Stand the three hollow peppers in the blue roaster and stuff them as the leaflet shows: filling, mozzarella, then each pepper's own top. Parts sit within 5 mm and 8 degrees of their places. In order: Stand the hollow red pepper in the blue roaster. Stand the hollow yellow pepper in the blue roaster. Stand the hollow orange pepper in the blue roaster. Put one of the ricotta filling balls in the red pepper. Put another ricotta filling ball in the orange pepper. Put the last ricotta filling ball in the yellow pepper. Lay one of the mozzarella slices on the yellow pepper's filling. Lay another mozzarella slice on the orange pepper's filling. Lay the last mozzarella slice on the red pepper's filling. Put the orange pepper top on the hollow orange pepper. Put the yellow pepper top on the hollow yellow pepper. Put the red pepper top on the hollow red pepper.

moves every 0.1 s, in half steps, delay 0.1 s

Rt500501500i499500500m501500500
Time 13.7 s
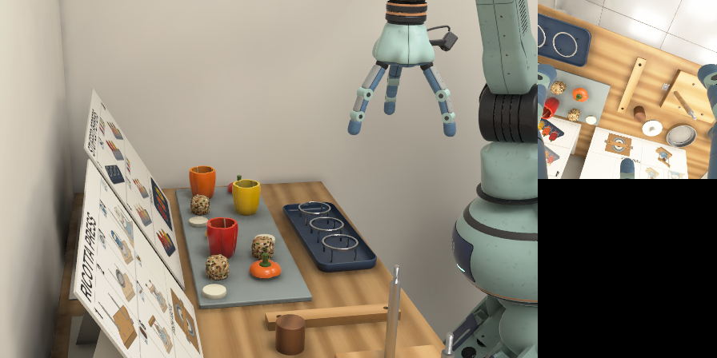C519 R551573532500600501500501400142t500418647i571541647m429541647e600506603

R487508508t500512500i490494500m510494500
R468522516
R447536527t500511500i491495500m509495500
R432546535t500507499i491495499m509495499
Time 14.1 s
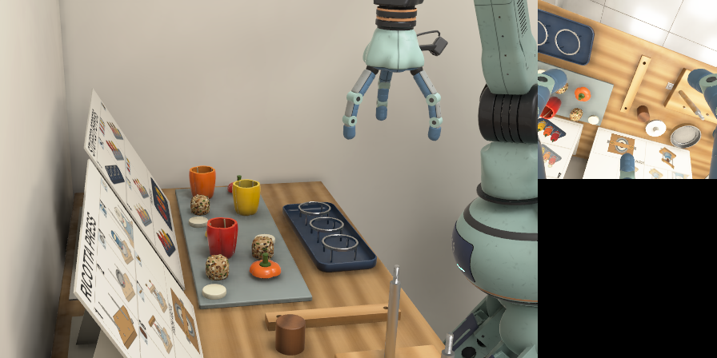C519 R546577535500600501500501400126t500429647i562535647m439535647e599506603

R425552541t500506500i491495500m509495500
R423554543t500505500i491495500m509495500
R419556543t500506500i490494500m510494500
R417556544t500507500i490494500m510494500
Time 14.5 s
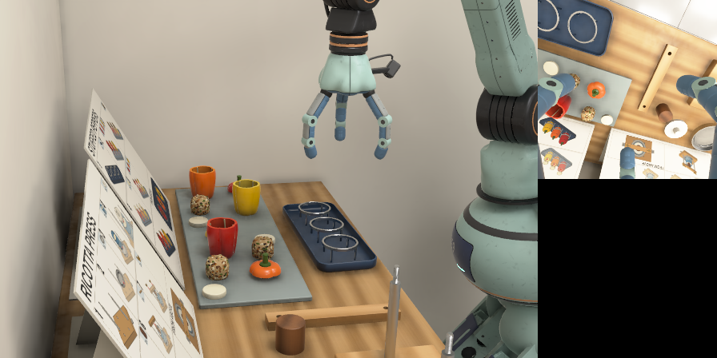C519 R530588544501600501500501400106t500436647i552530647m448530647e593509602

R419556543t500508500i490494500m510494500
R421556543t500508500i491495500m509495500
R421556543t500508500i496498500m504498500
R419556543t500508500i496498500m504498500
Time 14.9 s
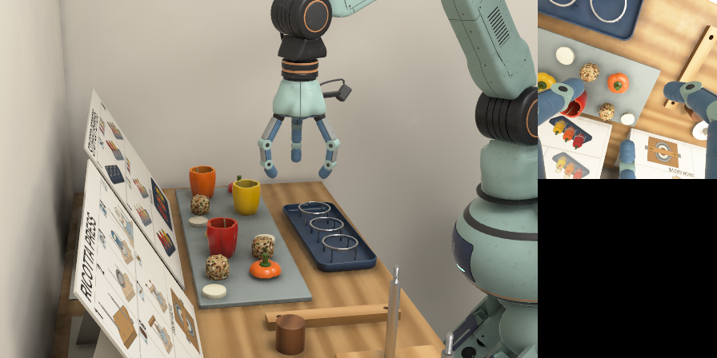C519 R512601554501600501500501400083t500446647i541524647m459524647e583514601

R419556543t500508500
R417556544t500501500i495497499m505497499
R419556543t500509498i484491496m516491496
R423552541t500505499i495497499m505497499
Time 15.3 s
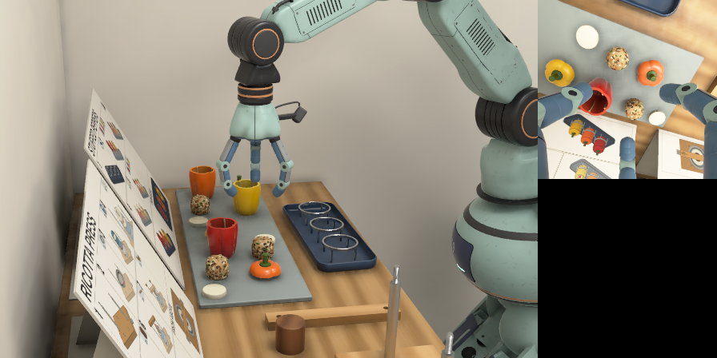C519 R494613564501600501500501400072t500452647i537521646m463521646e570523600

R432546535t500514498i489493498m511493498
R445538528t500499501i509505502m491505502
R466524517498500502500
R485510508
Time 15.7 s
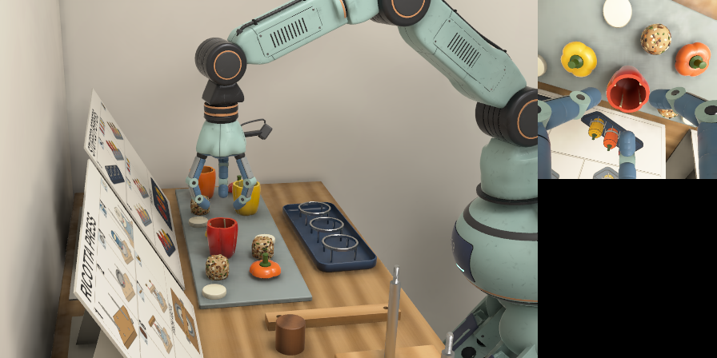C519 R481623571501600500500500400057t500461646i531518646m469518646e559534600

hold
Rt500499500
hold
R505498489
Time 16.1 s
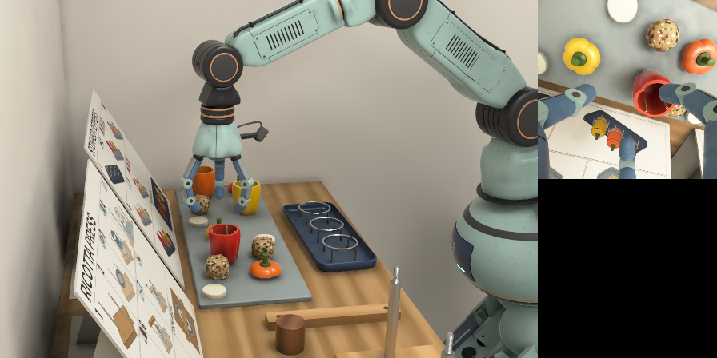C519 R480623572500600500500500400071t500457647i538522647m462522647e558535601

R512496472
R515494464
R517494461
R512496472
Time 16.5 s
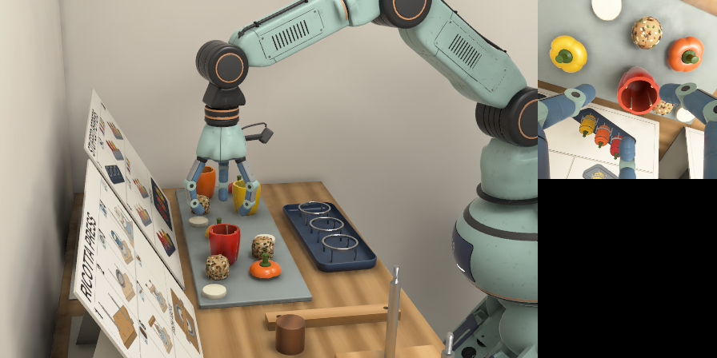C519 R483622565500600500500500400071t500456647i538522647m462522647e559535598

hold
R500500498
hold
Rt500501500i499499500m501499500
R500512500t500503500i496498500m504498500
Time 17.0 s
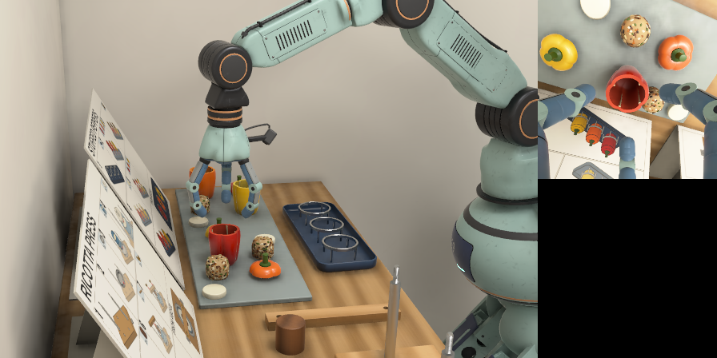C519 R483622563500600500500500400071t500456647i538522647m462522647e559535597

R500532500t500507499i492495499m508495499
R498548500t500503500i497498500m503498500
R498552500t500499500i501501500m499501500
R500548500
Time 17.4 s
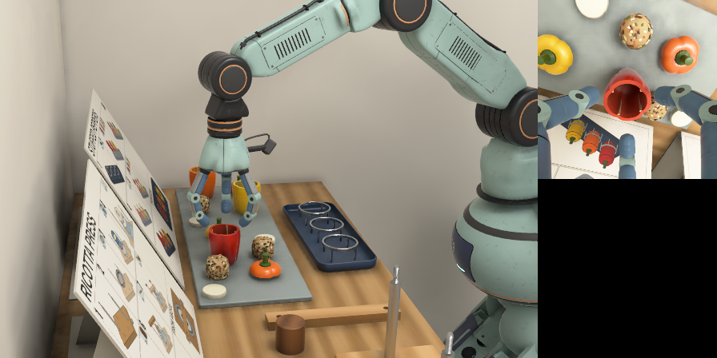C519 R483628563500600500500500400060t500461646i533519646m467519646e558537597

R500536500t500498500
R500522500
hold
R502502500
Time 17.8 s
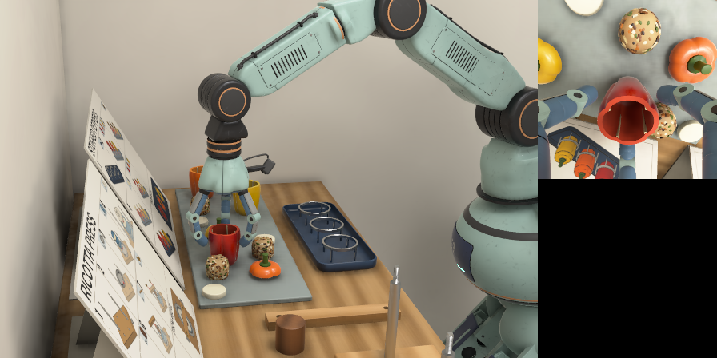C519 R483636563500600500500500400066t500459646i536521647m464521647e556539596

Rt500507500i494496500m506496500
Rt500501500i498499500m502499500
Rt500505499i493496499m507496499
Rt500505500i496498500m504498500
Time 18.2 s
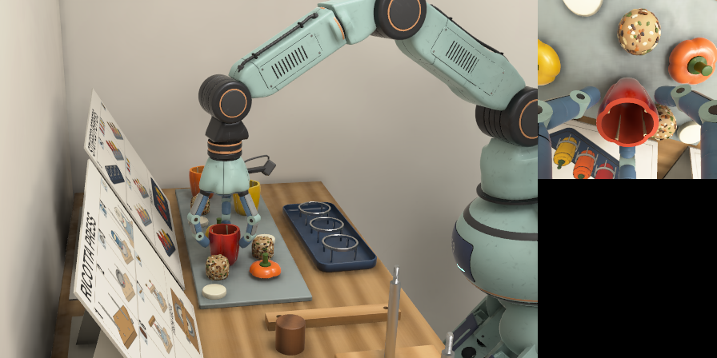C519 R483636563500600500500500400059t500462646i533519647m467519647e556539596

Rt500504500i496498500m504498500
Rt500504501i496498501m504498501
Rt500501499i497498499m503498499
Rt500504499i493496498m507496498
Rt500508498i489493496m511493496
Rt500508498i489494496m511494496
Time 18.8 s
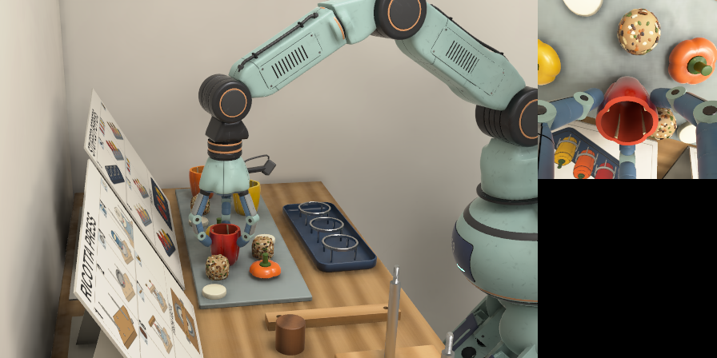C519 R483636563500600500500500400052t500465646i529517646m471517646e556539596

hold
hold
R506474501i491495497
R517446504500496500500
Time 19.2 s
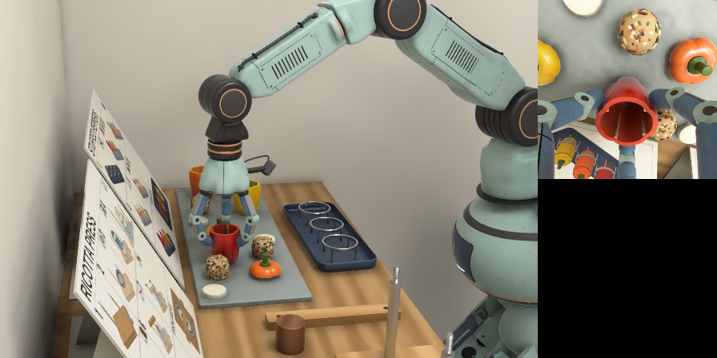C519 R484636563500600500500500400050t500466646i528516646m471516646e556539596

R544436512500490500500
R571444519500484500500
R590460524500480500500
R603480526502478500500
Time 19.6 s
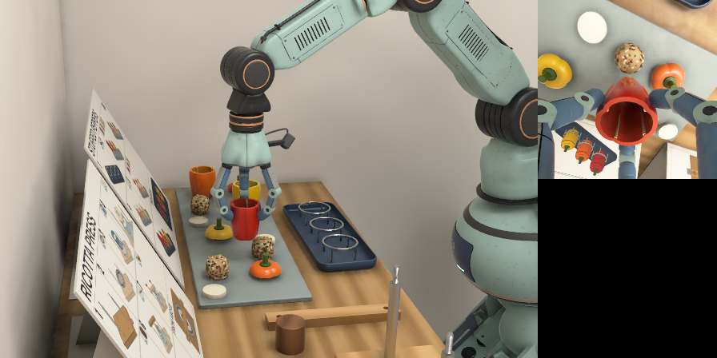C519 R495623566499600500509500400050t500466646i528516646m472516646e565528600

R607496528502478498500
R607506528502480498500
R601514527500480498500
R596518523500480498500
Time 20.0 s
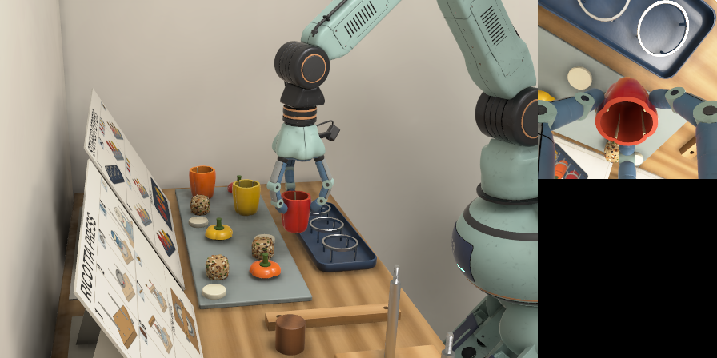C519 R518623572499600500525500403050t500466646i528516646m472516646e581514606

R582516521502484498500
R563514518502488500500
R536508509500492500500
hold
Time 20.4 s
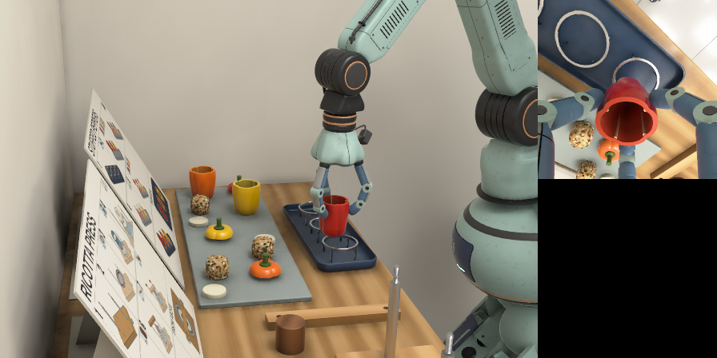C519 R534627576499600500536501407050t500466646i528516646m472516646e591508610

hold
hold
R506516497500498498500
R514532496500494498500
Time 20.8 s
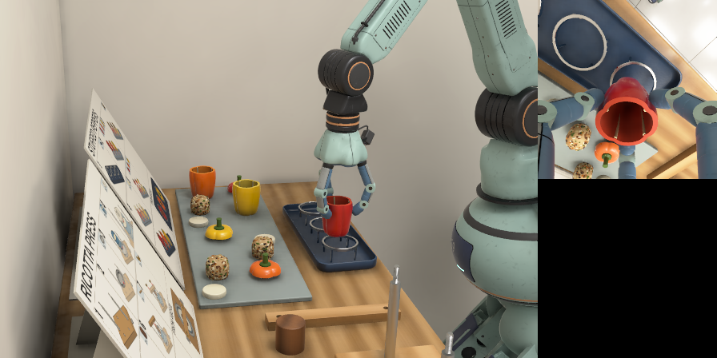C519 R535627576499600500537500407050t500466646i528516646m472516646e591508611

R510540497
R504540497
R500534500
R500526500
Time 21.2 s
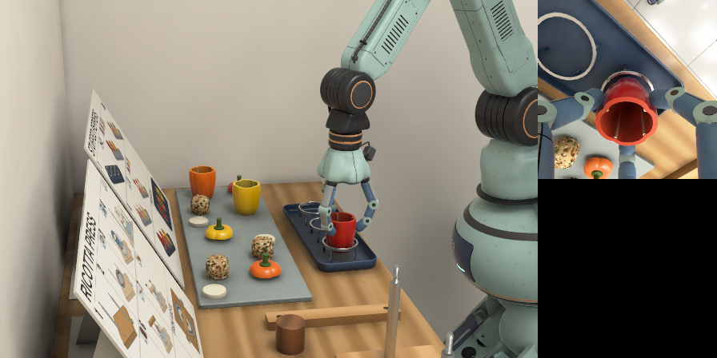C519 R537636575500600500539500408050t500466646i528516646m472516646e587510608

hold
hold
R500502500i491493497m509495497
hold
Rt500506498i493495498m507496498
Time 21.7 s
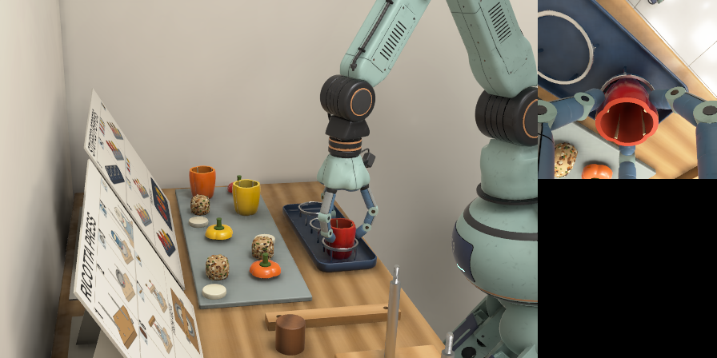C519 R537638575500600500539500408050t500466646i529516646m472516646e586511607

Rt500502499i498499499m502499499
Rt500499500i501501500m499501500
Rt500497500i503502500m497502500
Rt500495500i504503500m496502500
Rt500493500i506504500m494503500
Rt500496500i504503500
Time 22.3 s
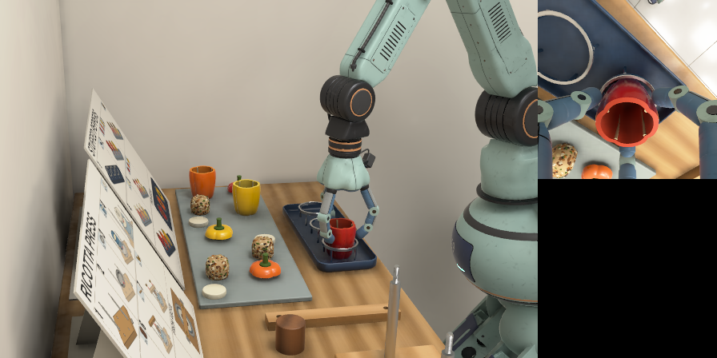C519 R537638575500600500539500408058t500462646i532518646m468518646e585511607

hold
Rt500500501
Rm500500501
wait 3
R500476500t500497500i503501501m497502500
